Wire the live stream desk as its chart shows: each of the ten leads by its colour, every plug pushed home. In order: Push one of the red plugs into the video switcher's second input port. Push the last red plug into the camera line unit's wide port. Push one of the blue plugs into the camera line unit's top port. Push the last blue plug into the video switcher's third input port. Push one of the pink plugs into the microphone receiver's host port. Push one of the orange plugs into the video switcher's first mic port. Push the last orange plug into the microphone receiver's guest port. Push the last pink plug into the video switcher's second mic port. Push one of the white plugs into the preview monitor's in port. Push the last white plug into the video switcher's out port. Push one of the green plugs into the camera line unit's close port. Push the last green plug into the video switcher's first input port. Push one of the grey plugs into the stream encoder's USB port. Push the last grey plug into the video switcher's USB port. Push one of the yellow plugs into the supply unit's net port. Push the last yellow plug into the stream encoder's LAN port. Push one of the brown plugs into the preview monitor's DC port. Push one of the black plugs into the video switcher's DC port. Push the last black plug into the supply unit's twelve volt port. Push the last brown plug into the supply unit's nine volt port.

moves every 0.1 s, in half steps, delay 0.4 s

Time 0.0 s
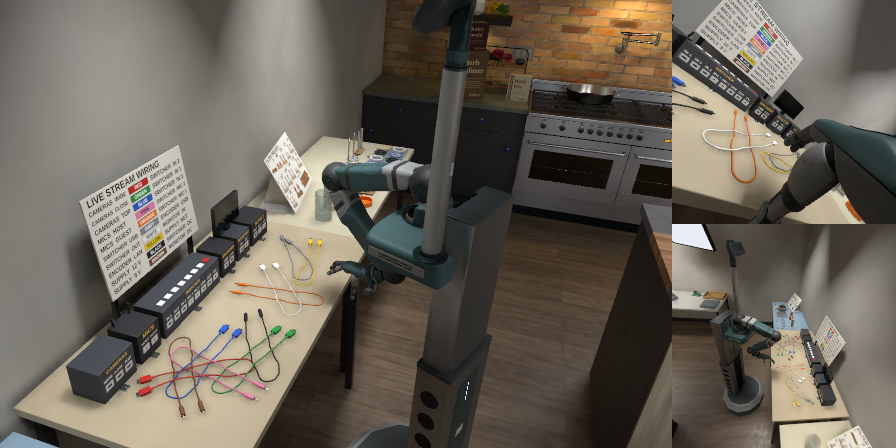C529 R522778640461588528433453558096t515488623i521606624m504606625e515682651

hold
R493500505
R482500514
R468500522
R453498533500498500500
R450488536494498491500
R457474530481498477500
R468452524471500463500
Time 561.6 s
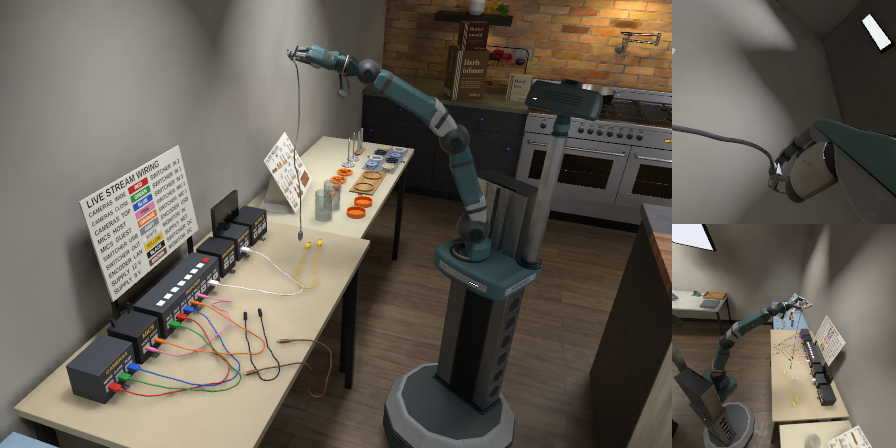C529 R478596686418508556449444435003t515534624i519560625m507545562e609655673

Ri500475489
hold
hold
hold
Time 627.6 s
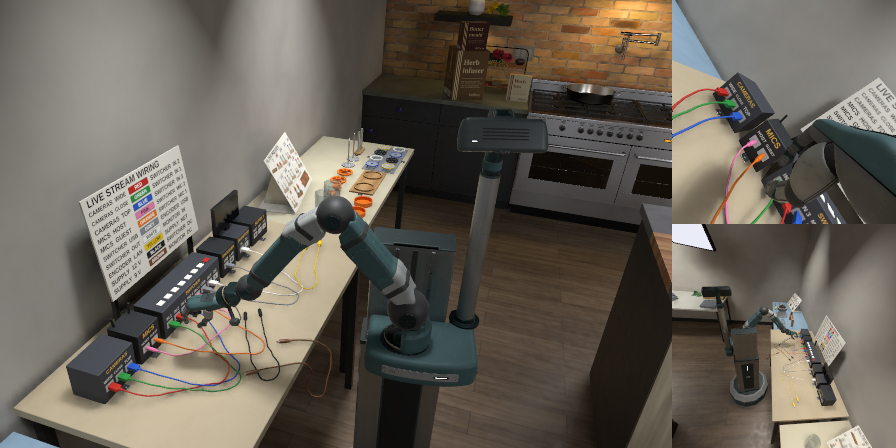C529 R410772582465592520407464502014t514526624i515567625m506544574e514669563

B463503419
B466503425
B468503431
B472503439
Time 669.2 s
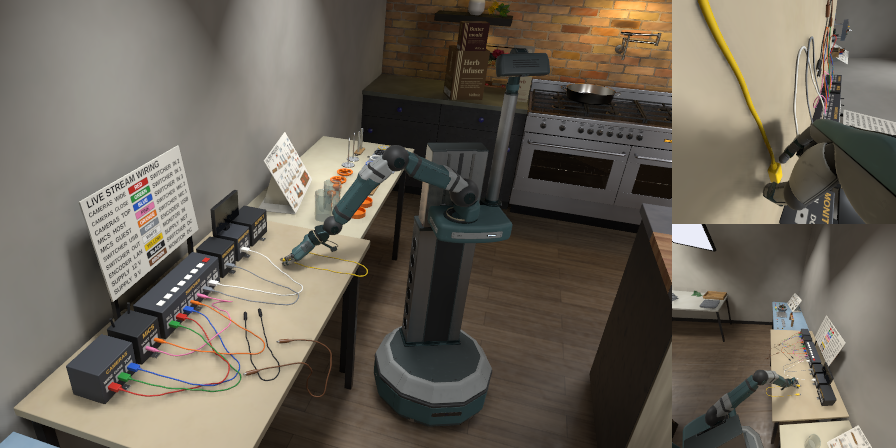C529 R469802714439566543448508415022t515521624i516573625m506544567e570695729

hold
Rm500500501
R502494500
R507482497
R515458491500498500500i499499500
R524432485500496500500
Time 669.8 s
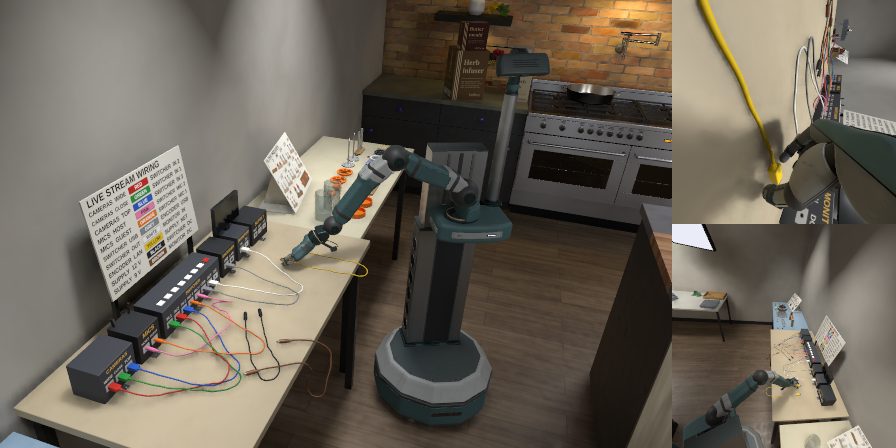C529 R469802714439566543448508415022t515521624i516573625m506543574e570695729

R528426485500496500500
R524440485
R515464491500498500500
R506486497
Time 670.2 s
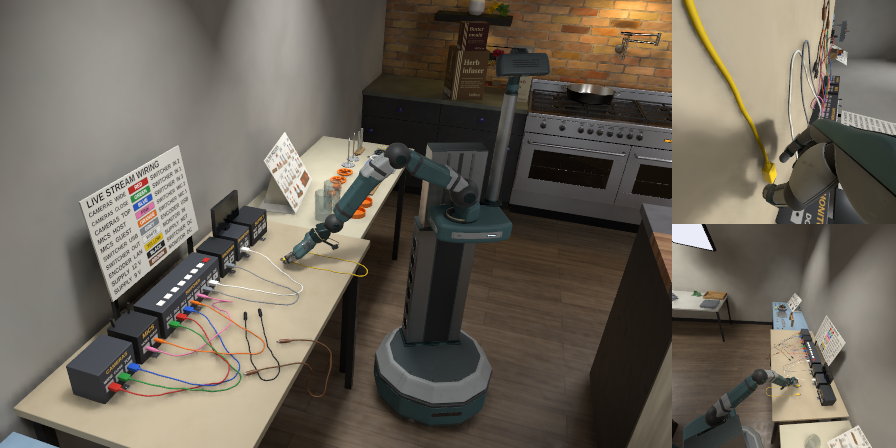C529 R471797713438566543449508414022t516521624i516573625m506544574e572691729

hold
hold
hold
B502500499
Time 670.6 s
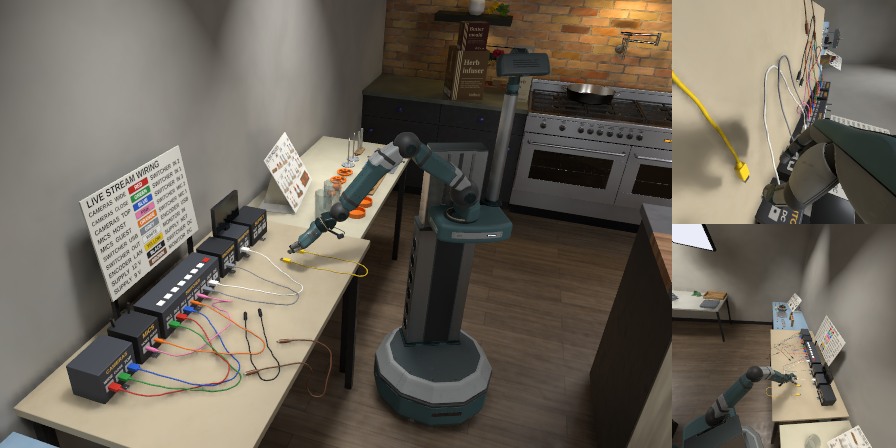C529 R475785710437566541451508413022t516521624i515573625m506543574e580681729

B506500495
B513500488
B521500482
B528499476
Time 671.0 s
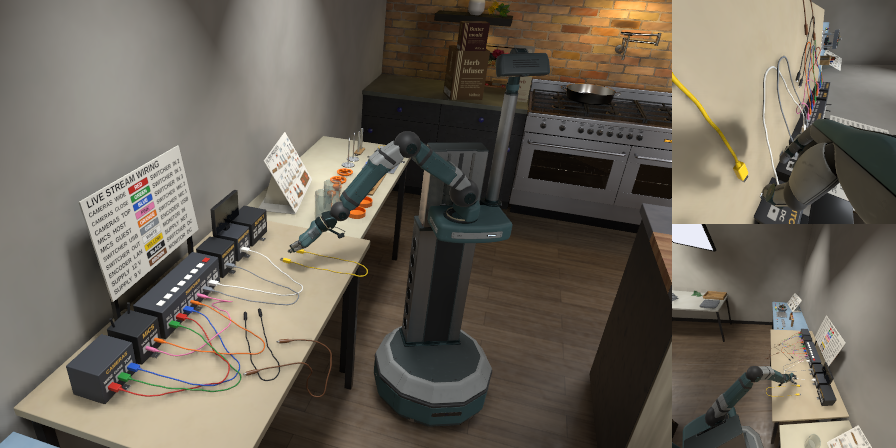C529 R476785710437566541451508413022t516521624i515573625m506543574e580681729

R500500500 B534499470
B540499466
B546498462
B551498456
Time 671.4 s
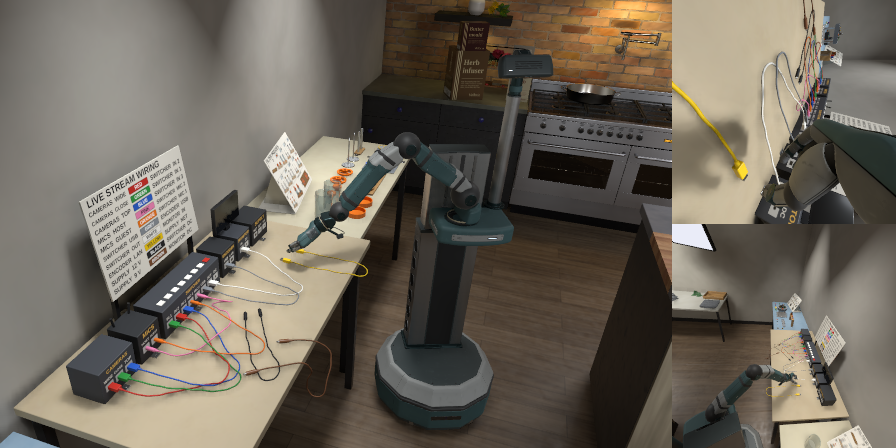C529 R474784710439566544448508415022t516521624i515573625m506543574e579681726

B556498453
B560497449
R500500502 B564497444
B567496443
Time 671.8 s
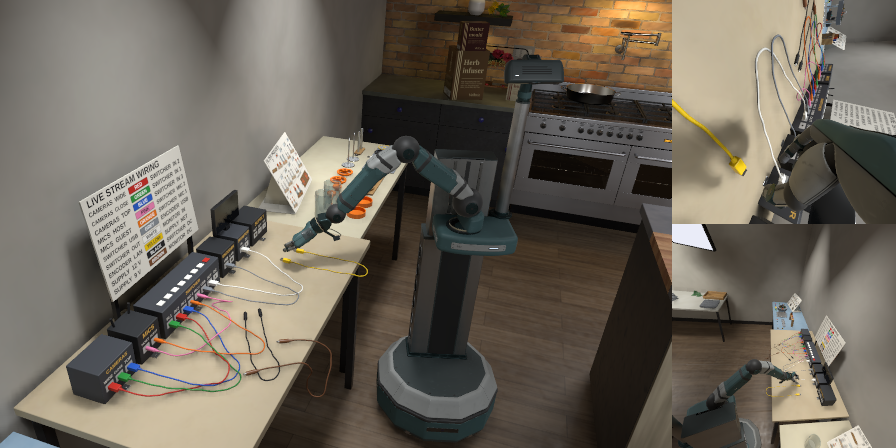C529 R471784712444566551438508422022t516521624i515573625m506543574e577681715

R498500500 B570496441
B572496441
B573496440
R500500500 B572496438
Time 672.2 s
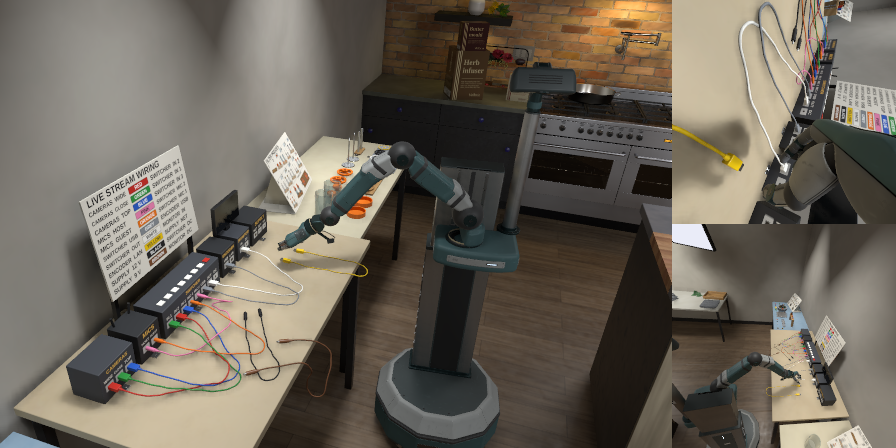C529 R466784713453566559427508432022t516521624i515573625m506543574e572681700

B572496438
B571496440
B570496441
B567496444
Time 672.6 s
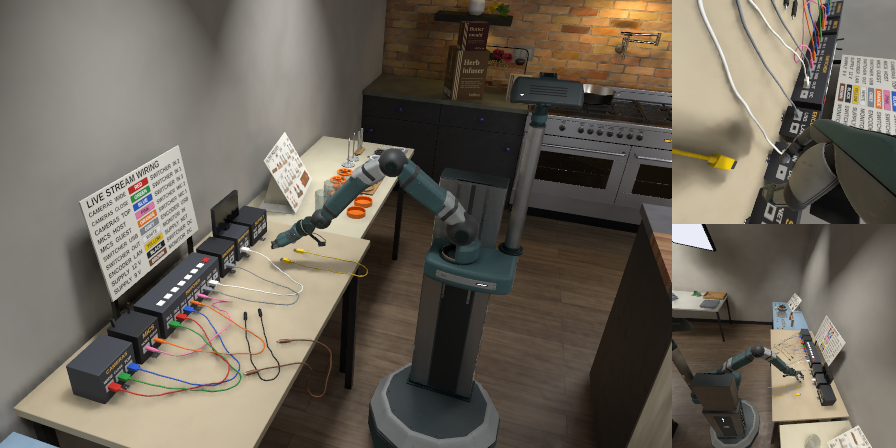C529 R460784715465566566415508447022t516521624i515573625m506543574e562681683

B564496446
B560497450
B555497454
B551497457
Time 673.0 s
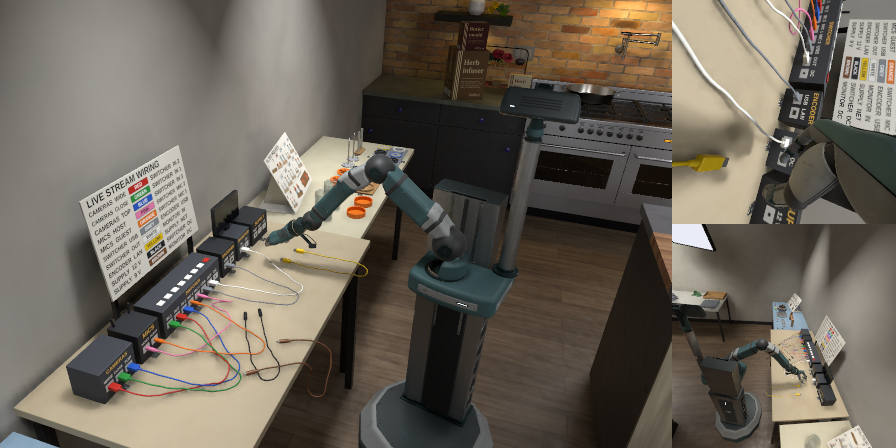C529 R456784718477566572407508464022t516521624i515573625m506543574e550681668

B546498462
R500500500 B540498469
B533498473
B526499478
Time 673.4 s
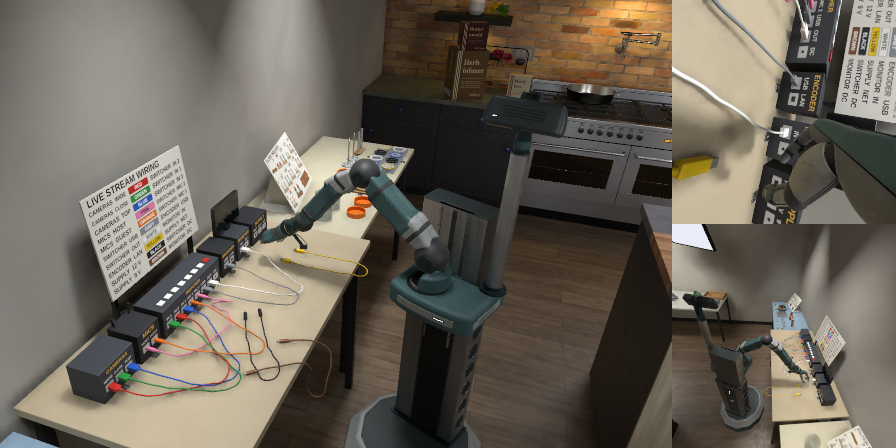C529 R452784722489566575403508478022t516521624i515573625m506543574e537681658

R500500500 B519499485
R500500498 B513499490
hold
hold
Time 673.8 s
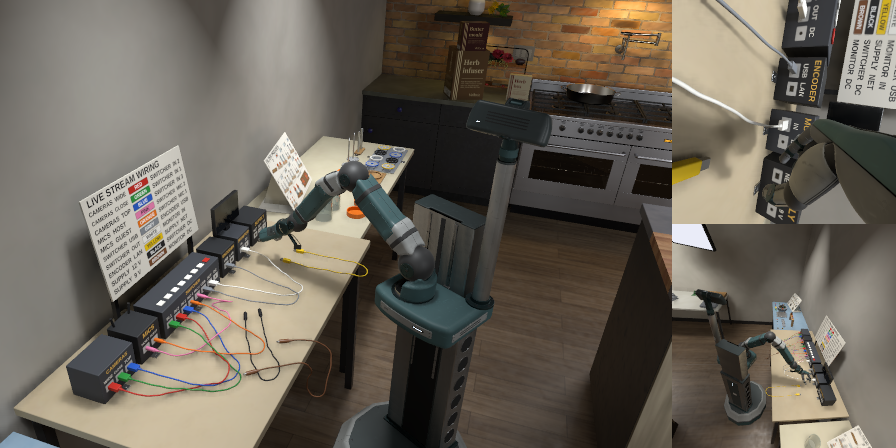C529 R450784724496566575401508488022t516521624i515573625m506543574e528681652

hold
hold
hold
hold
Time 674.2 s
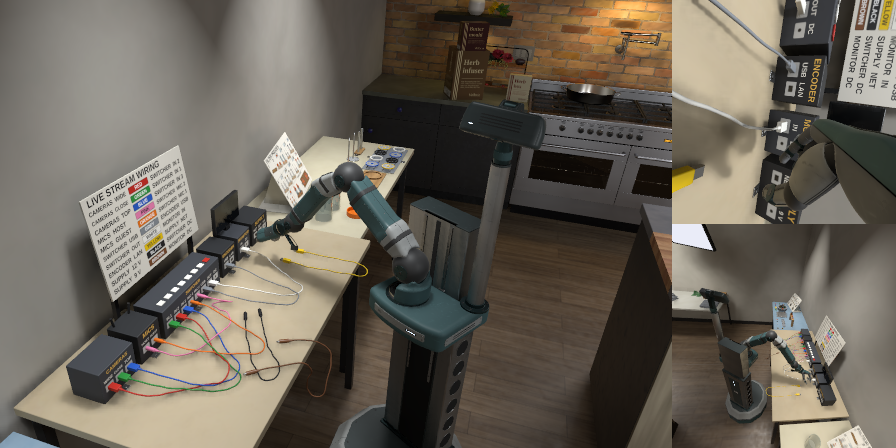C529 R449785723497566575401508490022t516521624i515573625m506543574e524681649

hold
hold
hold
R511494502492512510500t499503500i500497500 B500500500
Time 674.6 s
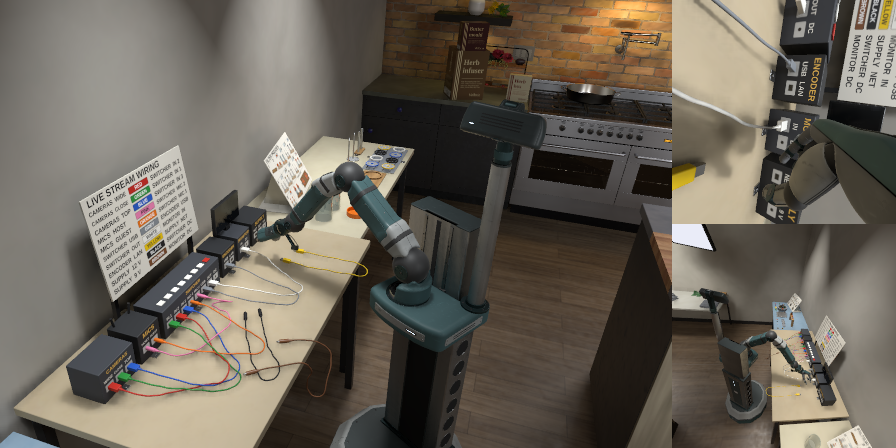C529 R449784723497566575401508490022t516521624i515573625m506543574e525681649

R523486504480524522500t500506499i501494499m500500499
R540480507468540536500t500502500i500497500m499500500
R553478510458552547500t501508499i501492499m500500499
R561482513455558553500t500499500i500501500m500500501
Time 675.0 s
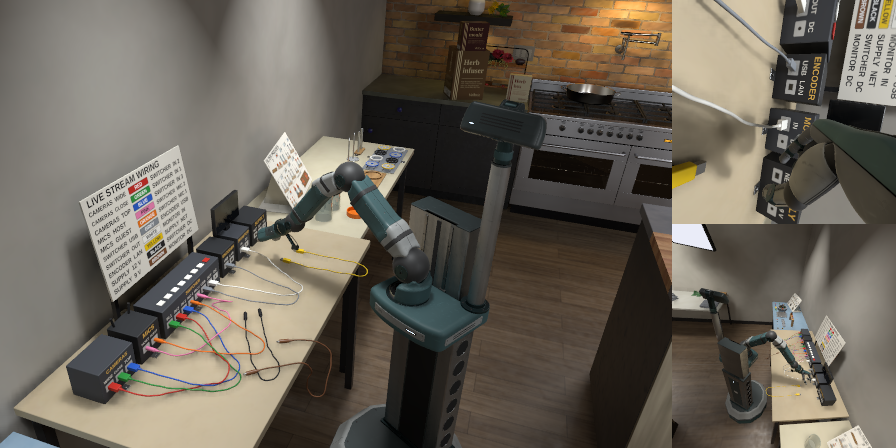C529 R450784724498566575401507491022t516521624i515573625m506543574e525681649

R565490512455558555500
R567496512456558557500
R570498513456558561500
R570502513459556563500
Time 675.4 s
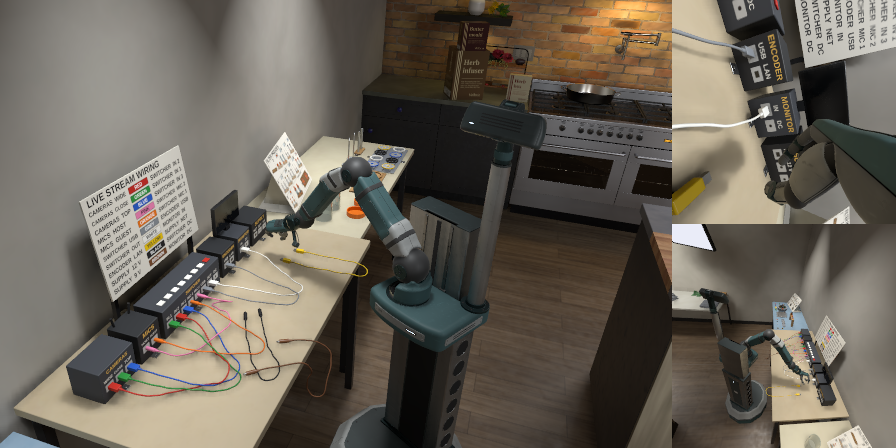C529 R459781725497583556405480525013t516527624i516567625m506543574e530677649

R569506511461554562500
R571510511461554562500
R571512511461552564500
R569518510464552568500
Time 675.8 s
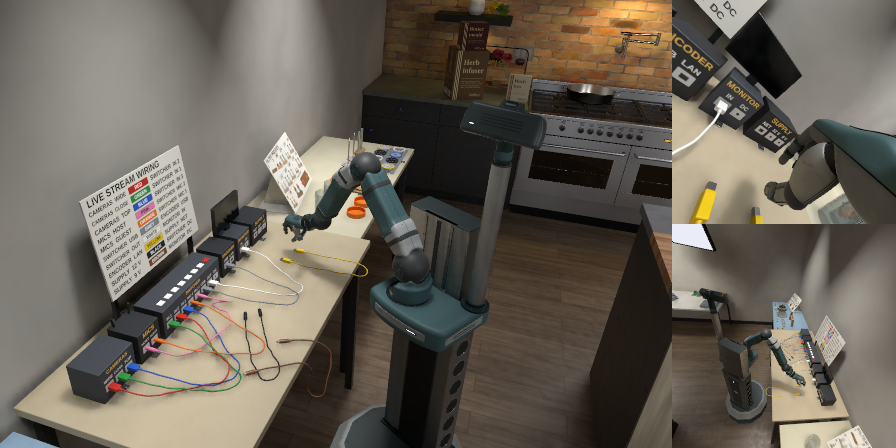C529 R472780726476592532441460570017t515524624i516569625m506543575e537673651

R567526508466550567500
R560534507469544563500
R552538505474538558500
R535536504483526538500
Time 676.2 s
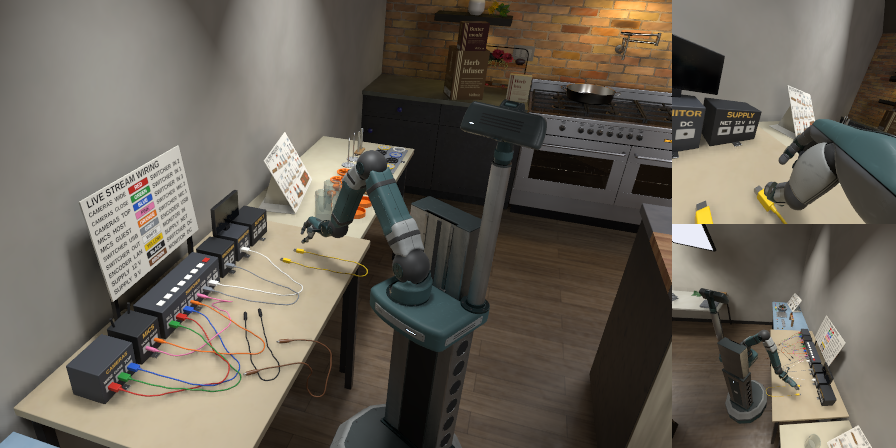C529 R486782727444580523493468595017t515524624i516570625m506543575e542672654

R519530503492512520500
R509516502
hold
R500500500500500500500
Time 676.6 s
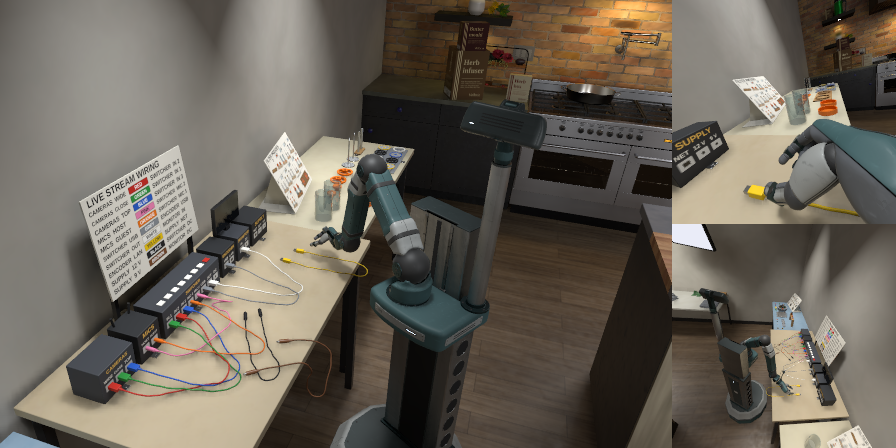C529 R496788728421554529531495595017t515524624i516570625m506543575e543679662

R500500500
R496502503
R475512509500496498500
R450526515500492498500
R437540522500492498500
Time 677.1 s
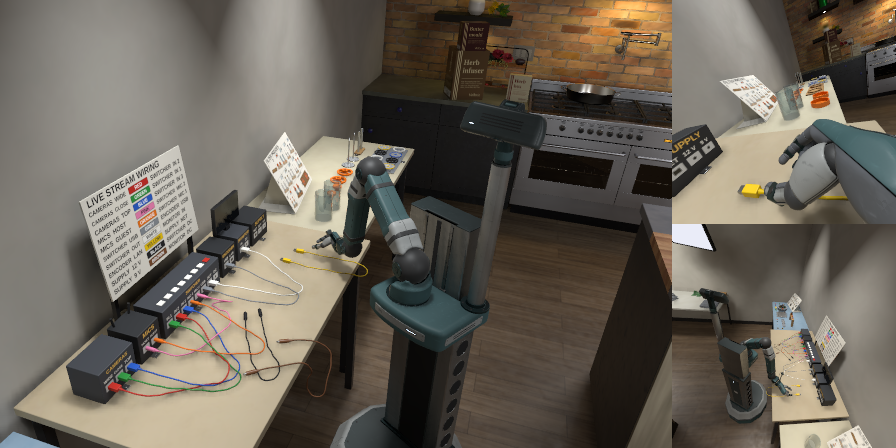C529 R498791729419551531535499594017t515524624i516570625m506543575e542682665

R439544522500492498500
R462538513
R485526505500498500500
R496512501
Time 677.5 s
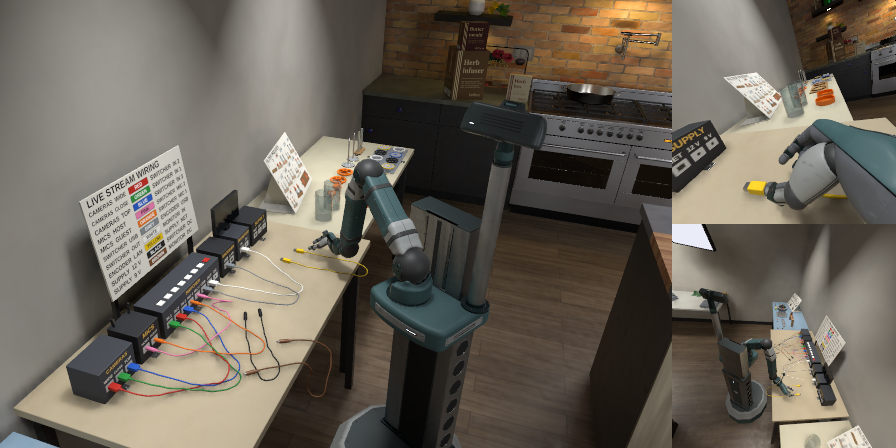C529 R492794731419551528532499595017t515524624i516570625m506543575e540686666

hold
hold
Rt500504500i500497500
hold
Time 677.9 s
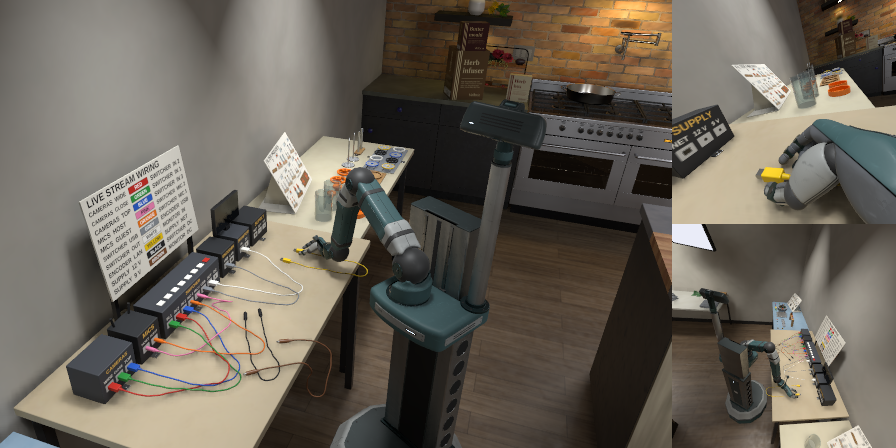C529 R484802734418552525528499596017t515524624i516570625m506543575e534694669

hold
Rt500503500i500497500
Rt500503500i500497500
hold
Rt500503500i500497500
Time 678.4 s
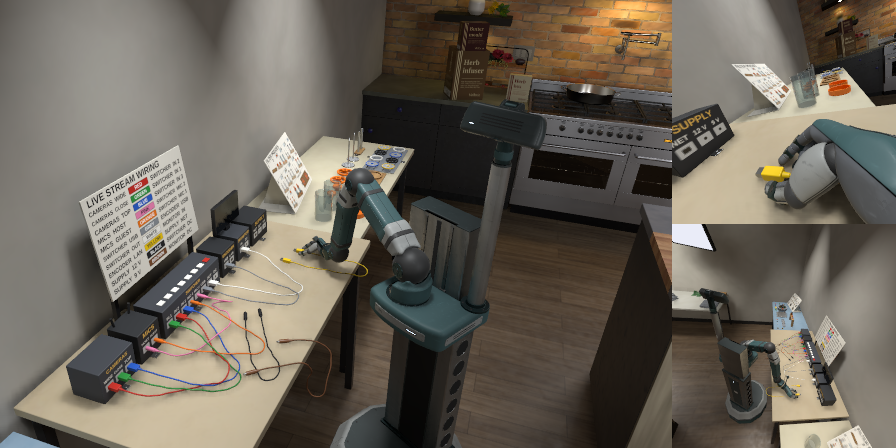C529 R483802734418552525528499596014t515526624i516568625m506543575e534694669

Ri500497500
Rt500503500i500497500
Rt500498500i500497500
Ri500497500
Ri500496500
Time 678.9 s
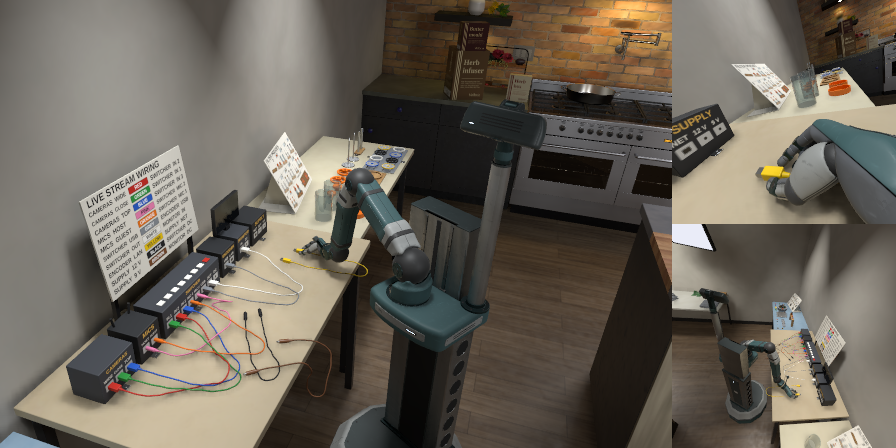C529 R483802734418552525528499596008t516530624i516564625m506543575e534694669

Ri500496500
Ri500496500
Ri500499500
Rt501510498i502491497m500500498
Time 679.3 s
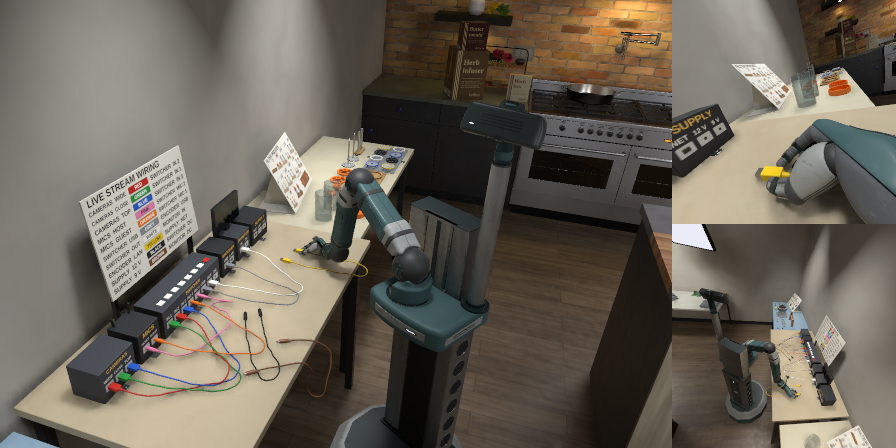C529 R483802734418552525528499596007t515530624i516561625m506543575e534694669

Rt501520494i503482492m500500497
Rt503527490i505476488
Rm500500497
Rt503526490i505477489m500500497
Rm500500497
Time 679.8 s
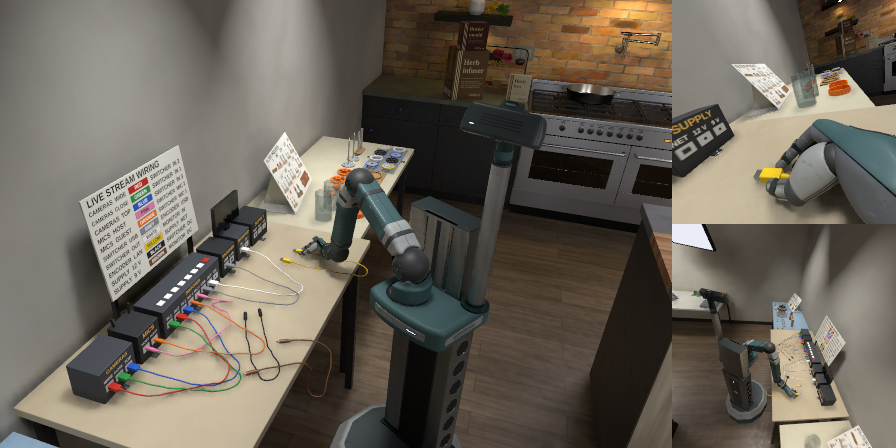C529 R483802734418552525528499596006t516529624i516557625m506543574e534694669

Rm500500497
Rm500500497
hold
Rm500500497
hold
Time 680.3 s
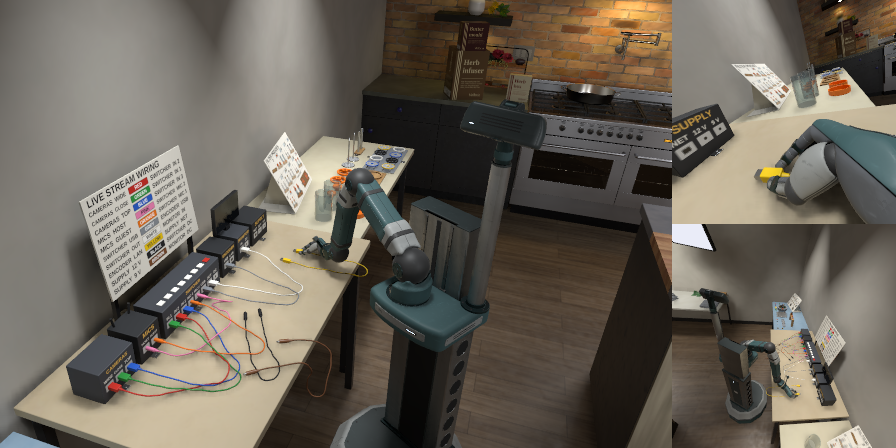C529 R483802734418552525528499596003t515532624i516556625m506544569e534694669

hold
R500486500m500500497
R500468500
R496442501
R490424502
R473404509500498500500
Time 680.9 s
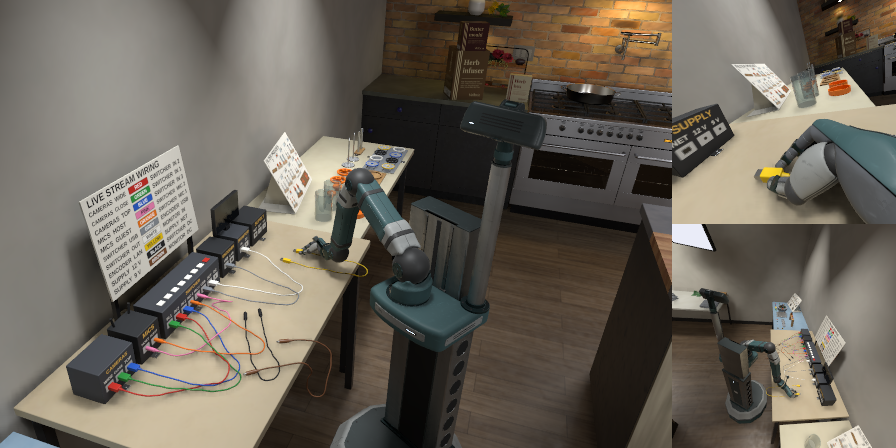C529 R483802734418552525528499596003t515532624i516556625m507544565e534694669

R456392516500496502500
R439394524500494502500
R426408528500492502500
R432440527500494500500
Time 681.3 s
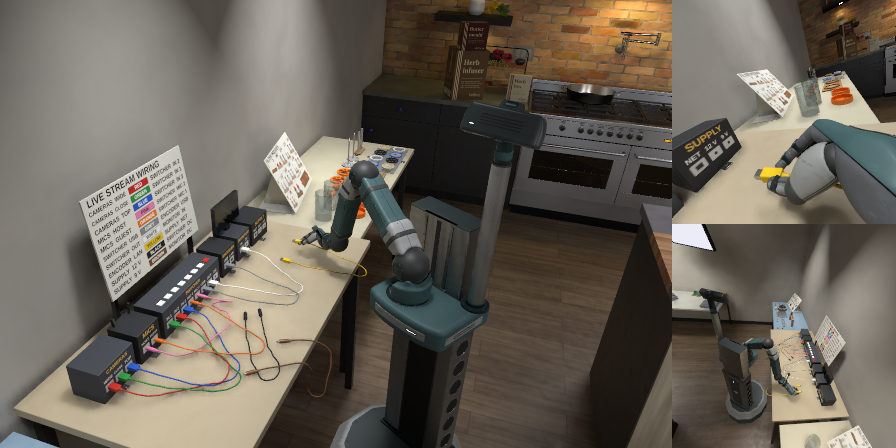C529 R482789734418552524528499596003t515532624i516556625m507544563e537685665

R447470522500494500500
R472490511
hold
hold
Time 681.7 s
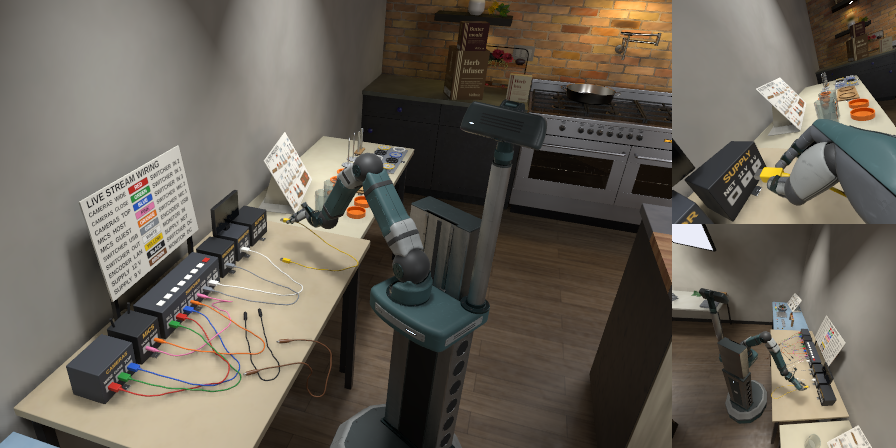C529 R468767740416550520523499597003t515532624i516556625m507544563e539675656

R500500500
B501500500
B509500497
B522500491
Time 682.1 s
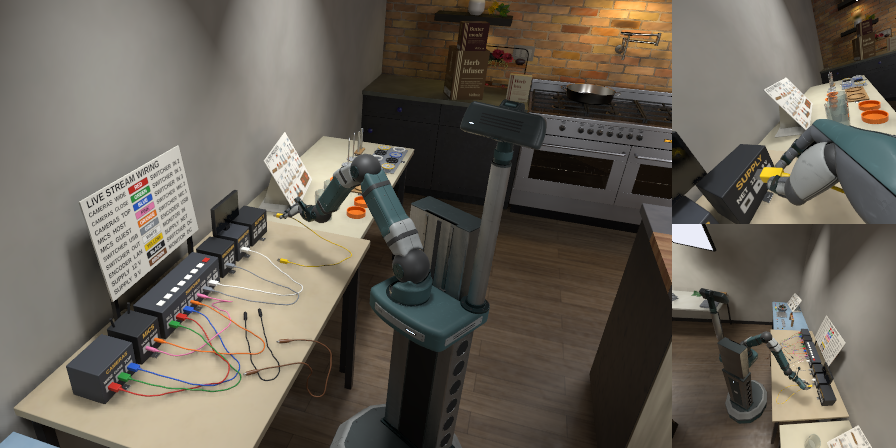C529 R463765742416551519521499598003t515532624i516556625m507544563e538676656

B537500485
B549499481
B555499479
R502500500 B555499479
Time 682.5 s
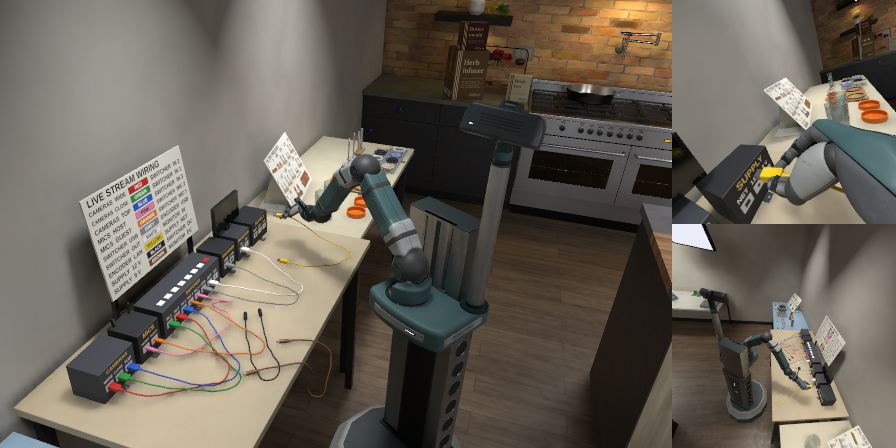C529 R463765742416550519522500597003t515532624i516556625m507544563e537676655

B549499481
R502500502 B539499484
B526500490
hold
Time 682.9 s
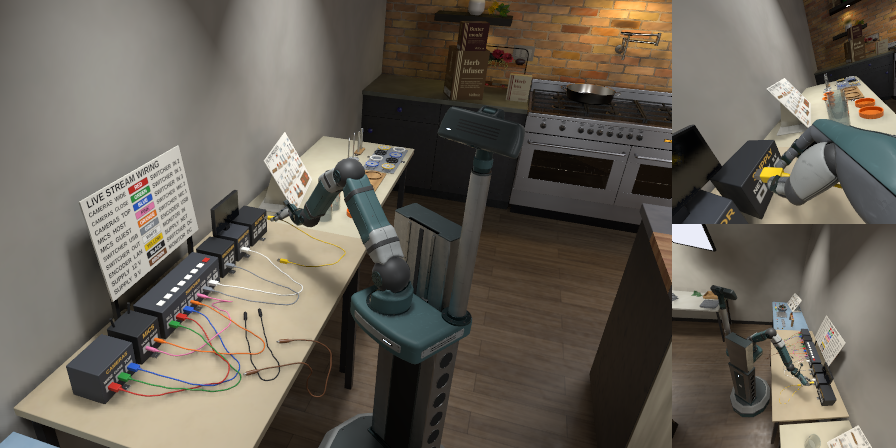C529 R453765734417551524528499596003t515532624i516556625m507544563e524676645

hold
hold
hold
hold
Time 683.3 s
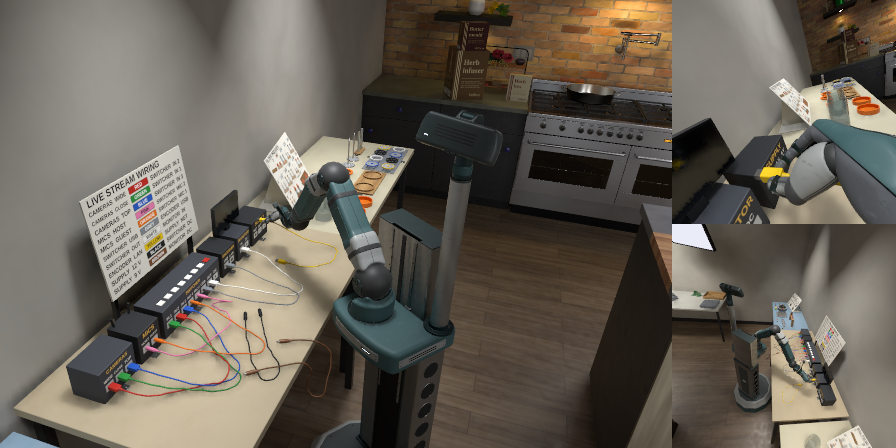C529 R446766730418551528532499595003t515532624i516556625m507544563e512676637

hold
hold
hold
R503520516500502500500
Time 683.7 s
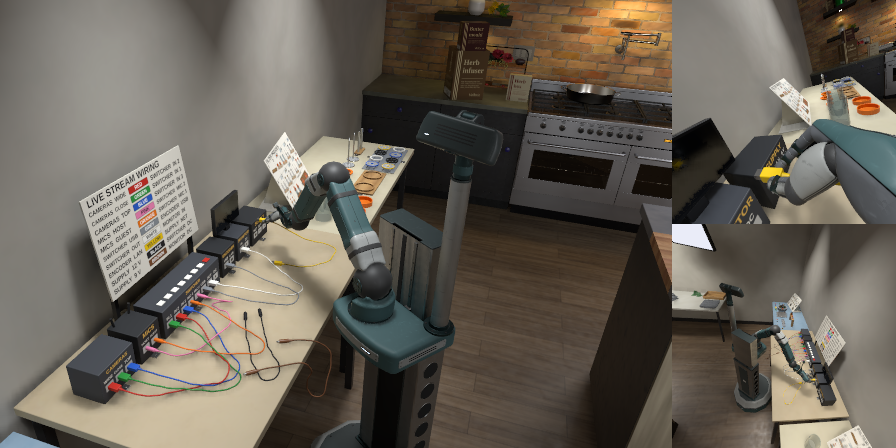C529 R447766730418551528532499595003t515532624i516556625m507544563e512676637

R508544533498504500500
R512572553498506500500
R512588563498506500500
R503588550
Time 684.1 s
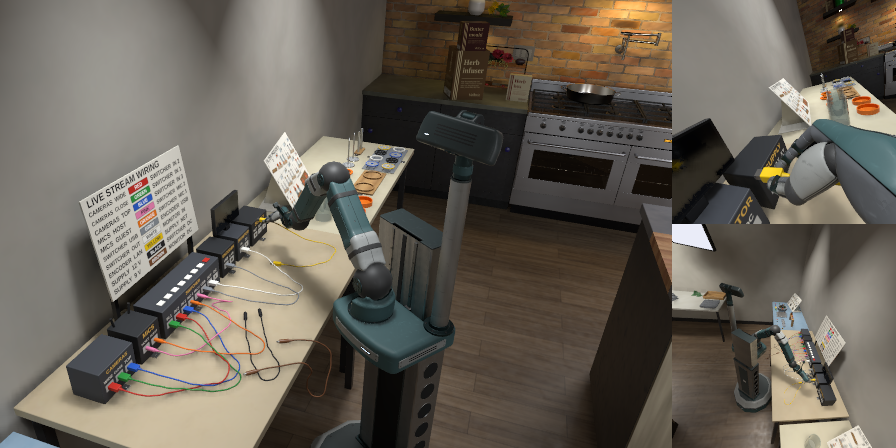C529 R447766731418551528532499595003t515532624i516556625m507544563e512676637

R494578532500502500500
R491558516
R493538507
R497518505500500500500
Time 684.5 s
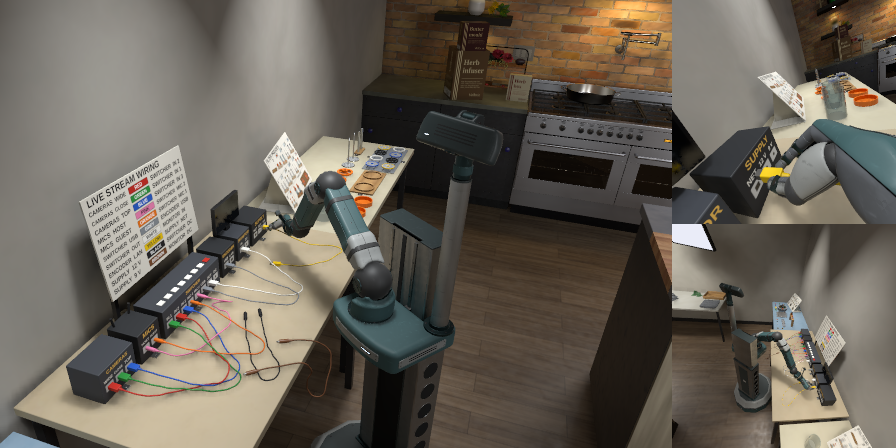C529 R449782742420551530536501593003t515532624i516556625m507544563e509688647

hold
hold
Rt504526490m500501500
R500498500
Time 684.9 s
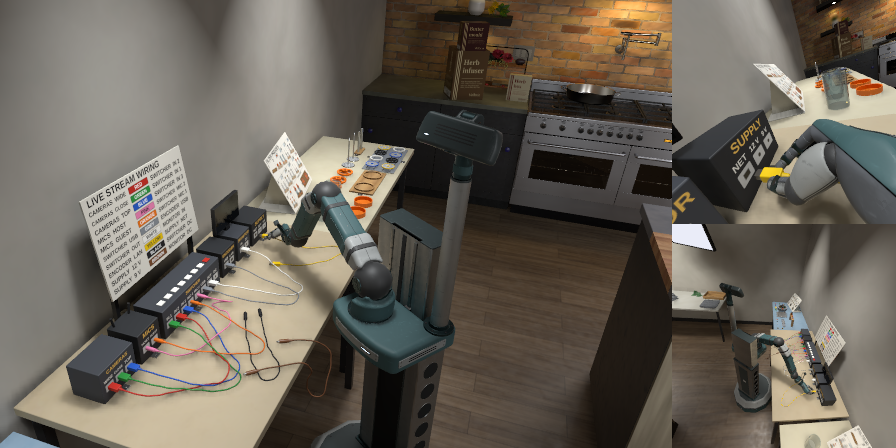C529 R447793745420551530536501593003t515532624i516556625m507544563e506700652

R489498504498498500500
R475498509496498499500
R477498508
R485500507500498500500
R489500504504498499500
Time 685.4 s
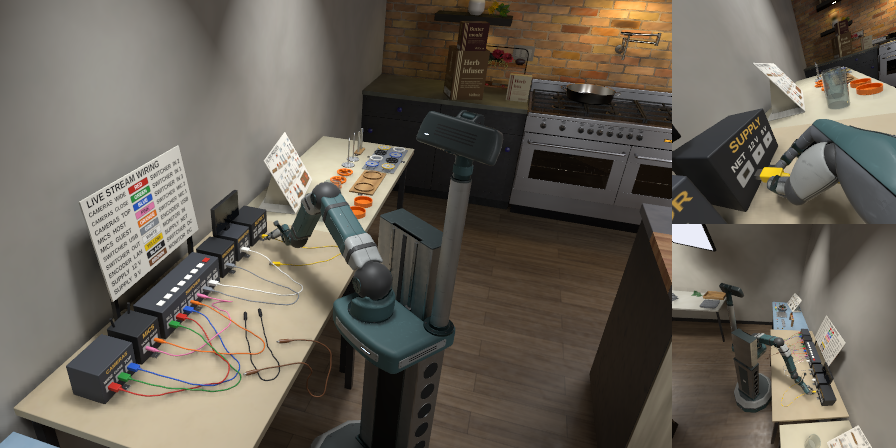C529 R447793746420551530536501593004t516532624i516556625m507545563e506701653

R488500502506496499500
R490498502508496499500
R492500501508496499500
R492500501496500501500
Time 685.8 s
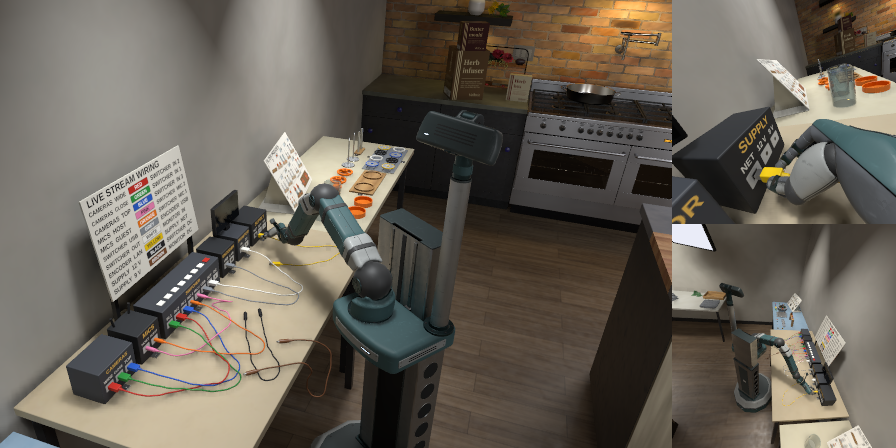C529 R442793747419552528535502594004t516532624i516556625m507545563e505703653

R492500500485504505500
R494500499479506506500
R494500499480506504500
R494500499492502501500
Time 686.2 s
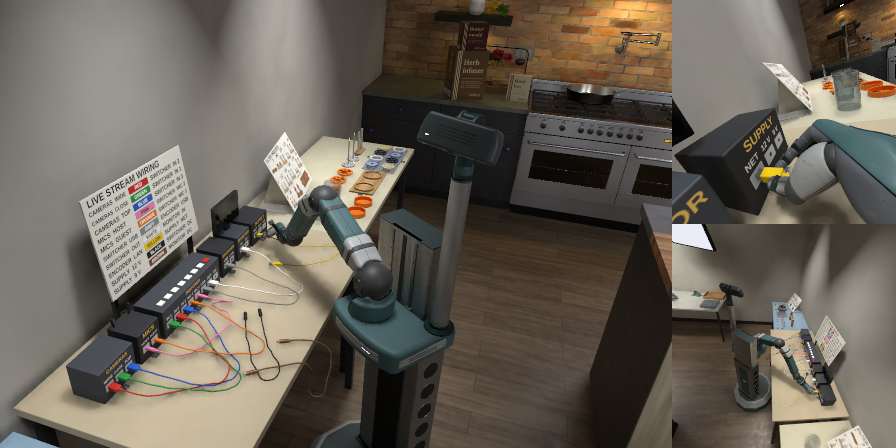C529 R441793748419552529532497595004t515532624i516556625m507545563e504704653

R492500501506496499500i504478490
R488500502514494497500
R484500503514494497500
R480502504
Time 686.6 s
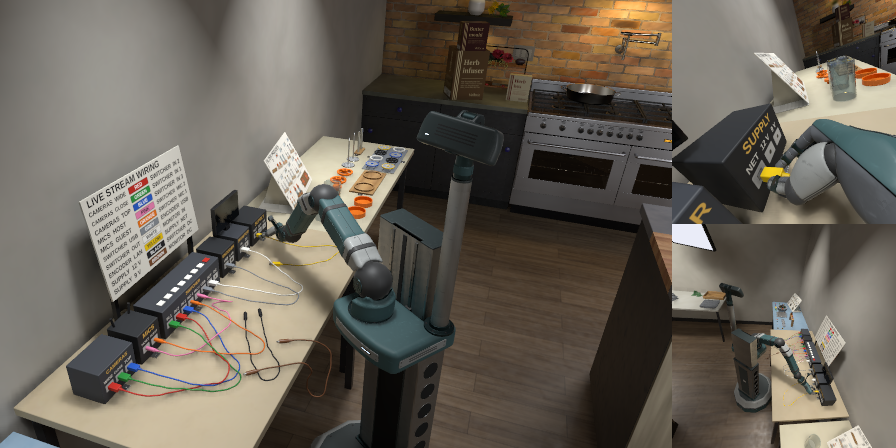C529 R441793748419553526536510593004t515532624i516556625m507545563e504702652

R476502502
R474502503500498500500t504524490i504475488
R478502502
R478502502502498500500
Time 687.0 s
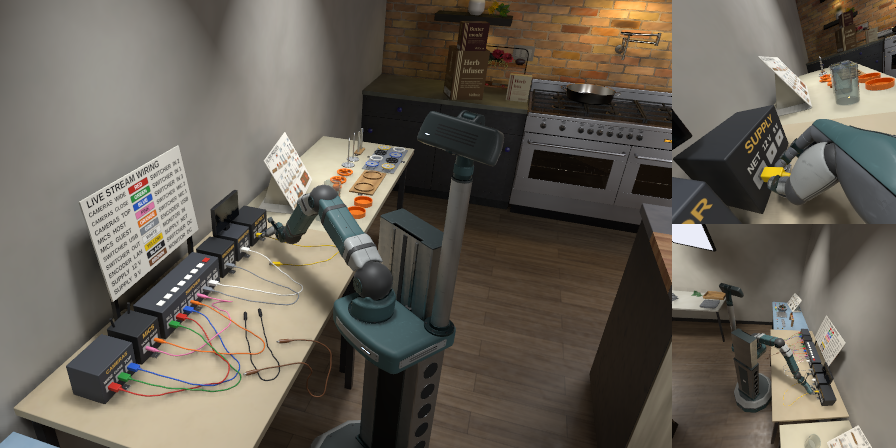C529 R440793748419552527534504594003t515532624i517557625m507545563e504704653

hold
hold
R492502501500500500500t503518494i503481492
R502502500t501506499i501493498
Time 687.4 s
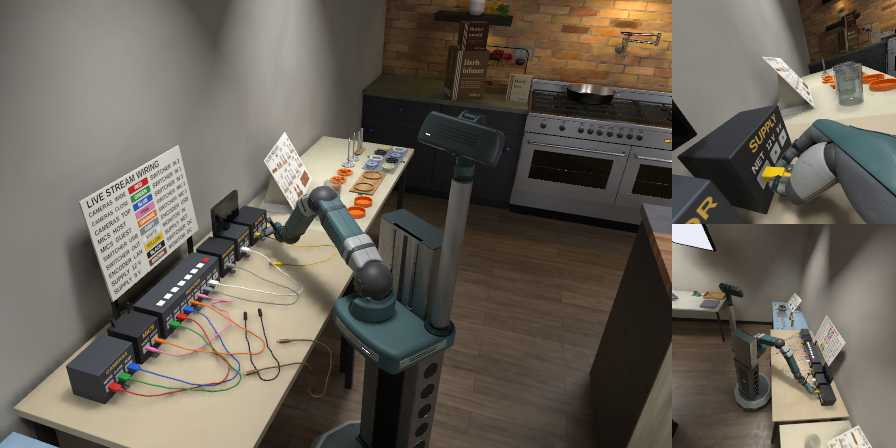C529 R439793748419552527533503594003t513533623i516557625m507545563e503705653

R502502498t500499500i500501500
R502502498500500500500t500497500i500503500
R500502500t500495500i500504500
R502500500
R506488499t500498500
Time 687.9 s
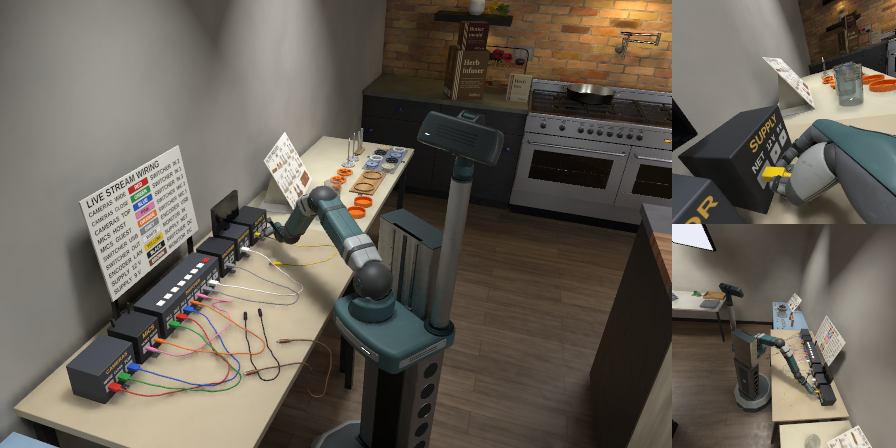C529 R439793748419552527533503594004t513533623i516558625m507545563e503704653

R512472498500502500500t501500500i500503500m500498503
R519454494t501500501m500498505
R526444487500502500500i499503500m500499507
R537448471499502496500t501499501
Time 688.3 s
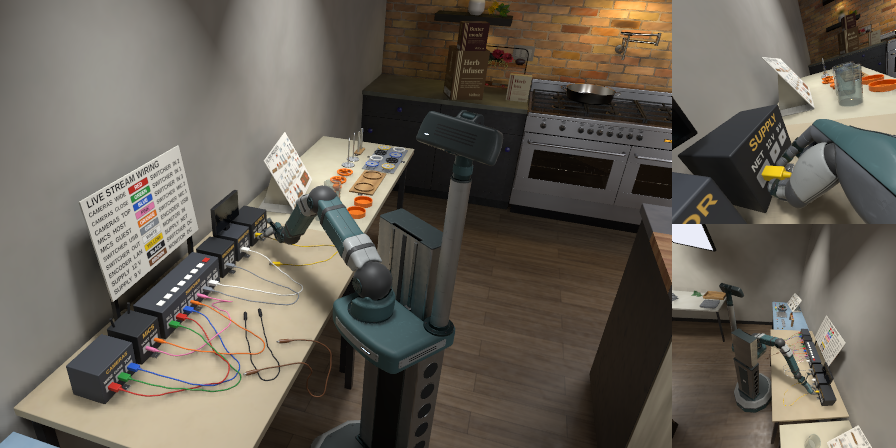C529 R439793748419552527533503594010t513529623i516562625m507545563e503704653

R550460450499500492500
R561480425497498486500m500500502
R572500405497496482500m499500502
R574514397497496482500
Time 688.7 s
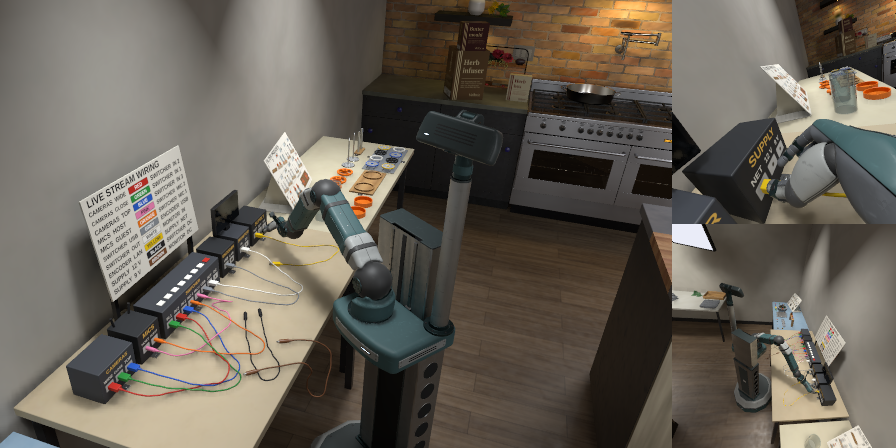C529 R443784747419552528535502594011t514528624i516565625m507543568e506696650

R572522397497494482500m500500502
R566532406495494483500m500500502
R556538418495496485500m500500502
R537538446496496489500
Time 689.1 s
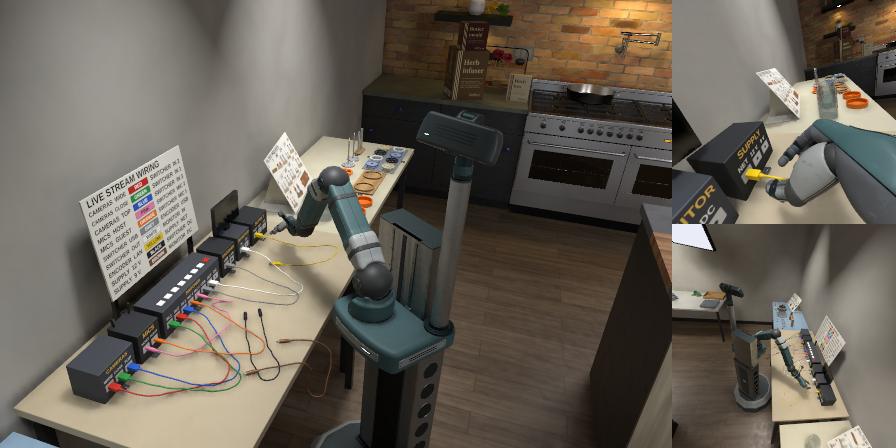C529 R457780732424559527534501594012t515527624i515566625m507543571e513681642

R517532472
R506520489
hold
R500500500
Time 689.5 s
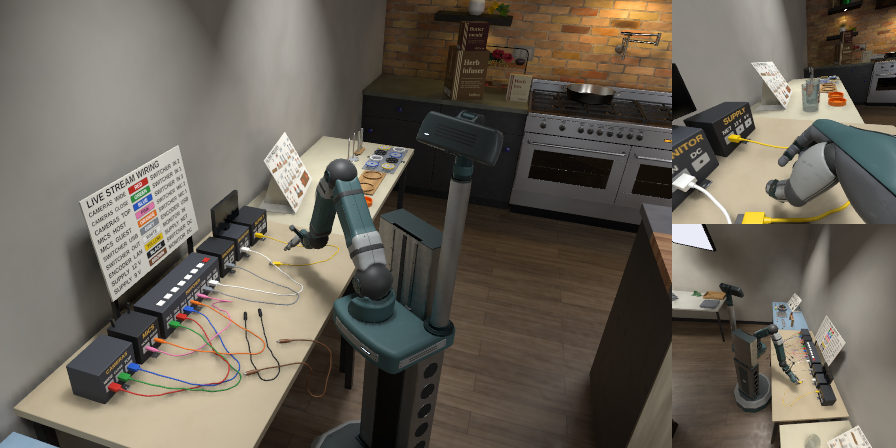C529 R472786712431569523531499595012t515527624i515567625m506543573e518673637

hold
Rt500496500i500503500
R498488498
R495470497
